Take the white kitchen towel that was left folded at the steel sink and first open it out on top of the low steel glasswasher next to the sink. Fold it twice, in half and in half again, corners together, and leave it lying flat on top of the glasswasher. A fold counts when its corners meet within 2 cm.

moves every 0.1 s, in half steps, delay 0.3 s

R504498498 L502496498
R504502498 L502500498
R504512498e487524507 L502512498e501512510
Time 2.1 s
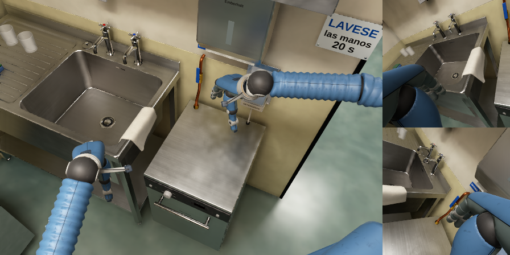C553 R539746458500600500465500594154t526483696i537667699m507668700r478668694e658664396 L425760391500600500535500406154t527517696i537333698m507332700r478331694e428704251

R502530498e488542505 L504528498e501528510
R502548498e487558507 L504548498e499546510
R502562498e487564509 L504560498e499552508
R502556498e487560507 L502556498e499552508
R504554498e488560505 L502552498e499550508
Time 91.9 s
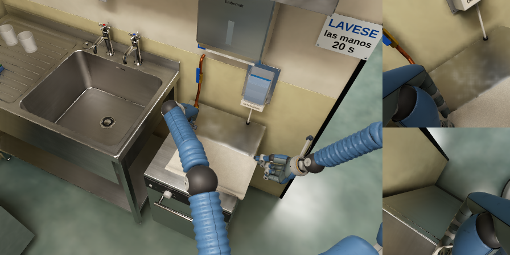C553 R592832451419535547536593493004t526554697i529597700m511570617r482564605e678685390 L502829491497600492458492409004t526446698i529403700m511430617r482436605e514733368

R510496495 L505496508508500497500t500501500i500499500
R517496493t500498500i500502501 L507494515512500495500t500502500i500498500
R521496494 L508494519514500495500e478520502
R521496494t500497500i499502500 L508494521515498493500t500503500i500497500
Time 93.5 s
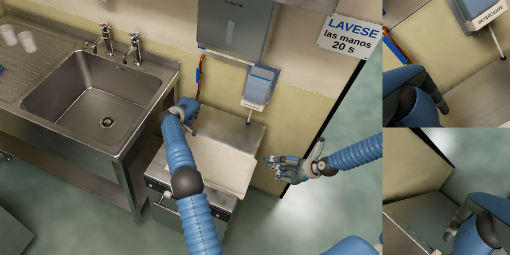C553 R604830447416535541540591505018t526544698i528606700m511570620r482564606e691684386 L509824506510596524460527412018t526456698i528395700m511430620r482436606e501729364

hold
hold
hold
R500496498
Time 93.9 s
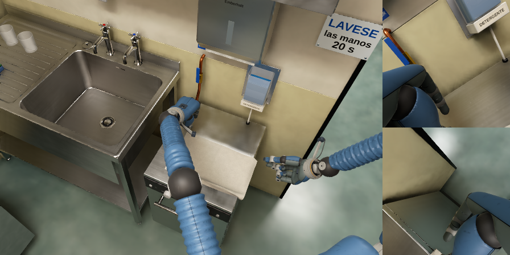C553 R604830447416535541540591506018t526544698i528606700m511570620r482564606e691684386 L509824507511596525460527413018t526456698i528395700m511430620r482436606e501729364

R500490498e495500510 L500490496e501516510
R500478498e495488510 L500478496e501506510
R498462498e493472509 L498462496e503490508
R498448498e494458505 L498448496e505476508
R498436498e492448499 L498436496e507468509
R500436498e494448499 L500434496e507468509
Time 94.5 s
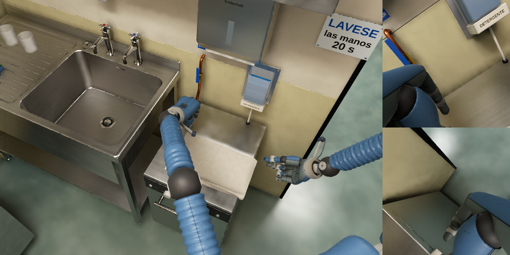C553 R604829447416535541540591506018t526544698i528606700m511570620r482564606e691682386 L509823507511596525460527413018t526456698i528395700m511430620r482436606e500728363

R500444498e494454505 L498442496e505472510
R500448498e495458512 L498448496e505474510
R498446498e495456512 L498448496e505472510
R498442498e495454510 L498444496e503470510
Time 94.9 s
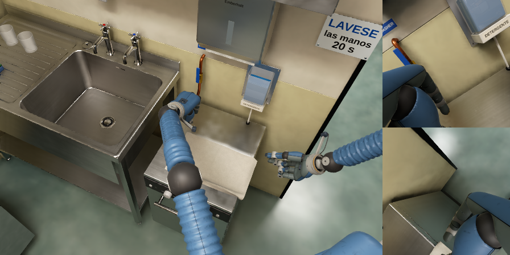C553 R604818447416535541540591506018t526544698i528606700m511570620r482564606e691671384 L509812507511596525460528413018t526456698i528395700m511430620r482436606e501716363

R498442496e495454510 L498440496e503470510
R500444496e495454510 L498442496e503472510
R500446498e495456512 L498446496e503474510
R500446498e495456512 L500448496e505474510
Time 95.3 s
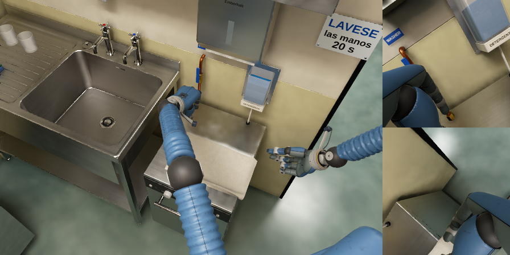C553 R604809447416535541540591506018t526544698i528606700m511570620r482564606e691662384 L509803507511596525460528413018t526456698i528395700m511430620r482436606e501707363

R498446498e495458512 L500448496e503474510
R498446498e495458512 L498446496e505474510
R498446498e495458512 L499446494e503474510
R498452498e495462516 L499450494e503476510
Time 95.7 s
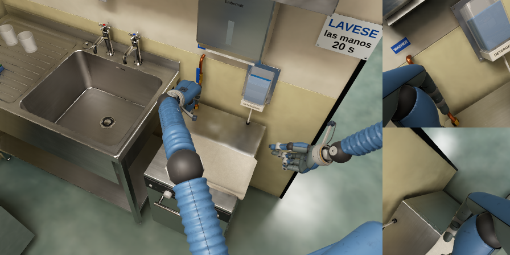C553 R604800447416535541540591505018t526544698i528606700m511570620r482564606e691653384 L509794507511596525460527413018t526456698i528395700m511430620r482436606e501698363

R498462498e494470522 L498462496e501484512
R500478498e494486522 L498478496
hold
hold
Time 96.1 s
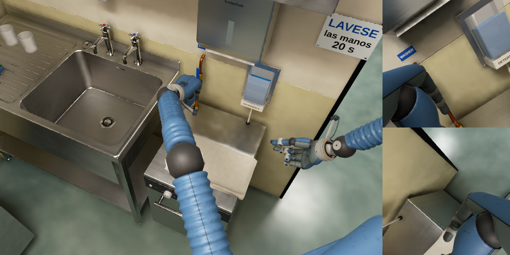C553 R604792447416535541540591506018t526544698i528606700m511570620r482564606e691646384 L509786507511596525460528413018t526456698i528395700m511430620r482436606e500692363

hold
hold
R498494496
Rt500499500i499501500 L499496494i499499500
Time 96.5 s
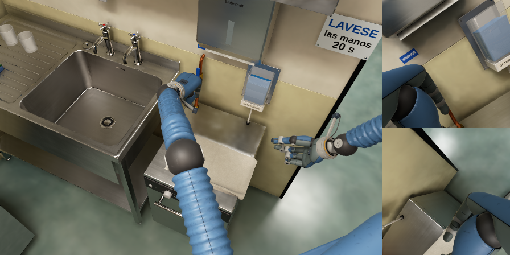C553 R604791447416535541540591505018t526544698i528606700m511570620r482564606e691644386 L509784507511596525460527412018t526456698i528395700m511430620r482436606e500689363

R500502498508492497500 L512506475502506498500
R500510500521482492500i499502500 L530516452503514494500t501501500i500498500
R502516500529472488500t500499500 L546524432505520492500
R502518500531470489500 L551526424505522490500t500501500e440504477
